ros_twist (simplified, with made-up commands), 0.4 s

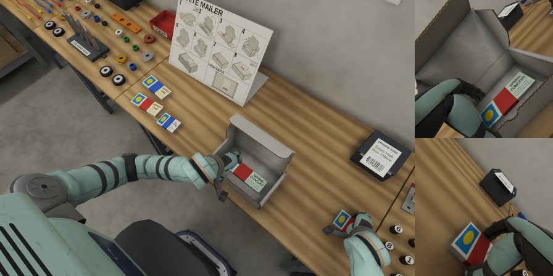R 531 -358 862, 0 0 -100, 100 -9 0, 53, tips 13 8 104, 18 73 105, 3 74 105. L 430 22 940, 1 0 -100, -100 6 -1, 78, tips 12 7 104, 17 -83 106, 3 -85 106. Base. Camera 213 -143 1678, 32 35 -88, 63 -77 -8

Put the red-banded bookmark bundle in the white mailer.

right_twist: {linear: {x: 0.001, y: 0.001, z: 0.003}, angular: {x: 0.00, y: 0.00, z: 0.00}}
right_gripper: {position: 0.035}
right_thumb: {thumb_x: 0.002, thumb_y: 0.040, thumb_z: -0.004}
right_index: {index_x: 0.000, index_y: -0.026, index_z: 0.000}
right_middle: {middle_x: 0.000, middle_y: -0.006, middle_z: 0.000}
left_twist: {linear: {x: -0.030, y: 0.215, z: 0.011}, angular: {x: 0.01, y: 0.01, z: 0.02}}
left_gripper: {position: 0.081}
left_thumb: {thumb_x: 0.000, thumb_y: 0.000, thumb_z: 0.000}
left_index: {index_x: 0.000, index_y: -0.004, index_z: -0.001}
left_middle: {middle_x: 0.000, middle_y: 0.000, middle_z: 0.000}
cmd_vel: {linear: {x: 0.000, y: 0.000}, angular: {z: 0.000}}
